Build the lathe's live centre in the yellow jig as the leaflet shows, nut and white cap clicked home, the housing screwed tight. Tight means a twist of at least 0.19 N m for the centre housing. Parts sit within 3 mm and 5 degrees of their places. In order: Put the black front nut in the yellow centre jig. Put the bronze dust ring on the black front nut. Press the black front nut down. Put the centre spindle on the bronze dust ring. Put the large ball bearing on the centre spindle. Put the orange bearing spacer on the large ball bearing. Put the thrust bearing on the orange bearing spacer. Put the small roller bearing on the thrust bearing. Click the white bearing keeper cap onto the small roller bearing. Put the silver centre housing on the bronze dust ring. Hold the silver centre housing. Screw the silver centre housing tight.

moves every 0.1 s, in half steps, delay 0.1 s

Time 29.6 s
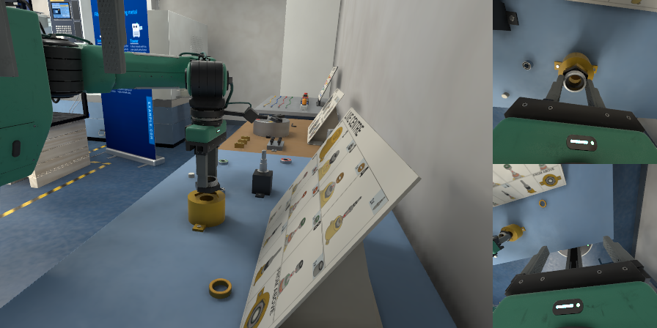C519 R459507321500600500475500403110e419472240 L477568409500600500473500404044e461513501

hold
hold
hold
L497502497
L496506495
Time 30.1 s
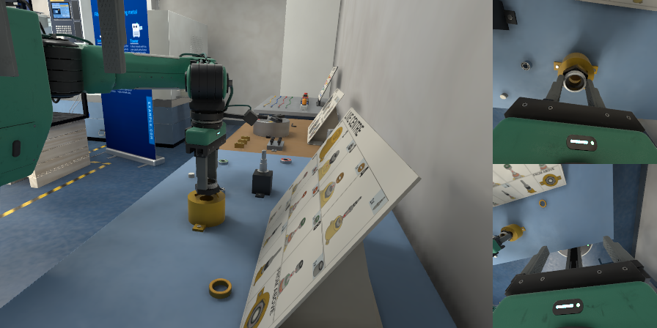C519 R459507321500600500475500403110e419472240 L477569409500600500473500404044e461514501

L496512495
L498516499
L498518499
L498518501
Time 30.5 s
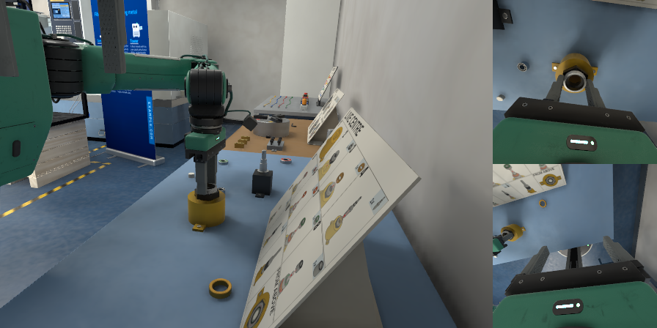C519 R459507321500600500475500403110e419472240 L477572408500600500473500404044e461515500

L498524499
L498524499
L498522499
hold
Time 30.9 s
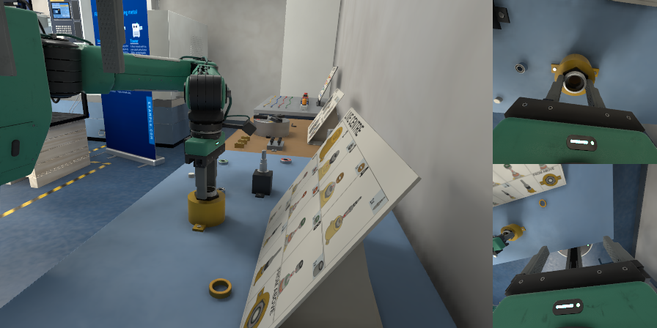C519 R459507322500600500475500403110e419472240 L477574409500600499473499404044e461516501

hold
L498512499
L498504499
L498496499e505494495
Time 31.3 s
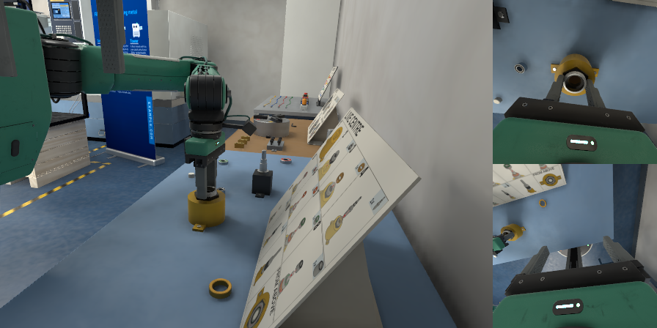C519 R459507322500600500475500403110e419473240 L477574409500600499473499404044e461516501

L498488499e505492495
Le505494495
hold
hold
